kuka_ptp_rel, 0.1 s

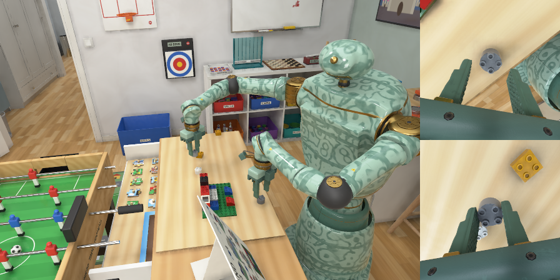R joints 101 62 -93 88 -123 100 -112, 555 -401 81, 1 -1 -100, -95 -30 0, 30. L joints 90 8 -86 100 114 -116 53, 440 -31 62, 0 0 -100, -97 -23 0, 48. Torso joints 199. Base. Camera 974 660 780, -37 -79 -49, -89 45 -4

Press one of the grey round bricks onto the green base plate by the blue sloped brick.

R: PTP_REL {A1 -0.69, A2 -1.35, A3 0.90, A4 2.68, A5 -0.89, A6 0.56, A7 8.24}
R: GRIP(20.4)
L: PTP_REL {A1 -0.02, A2 -0.02, A3 0.01, A4 -0.07, A5 -0.01, A6 0.00, A7 -0.05}
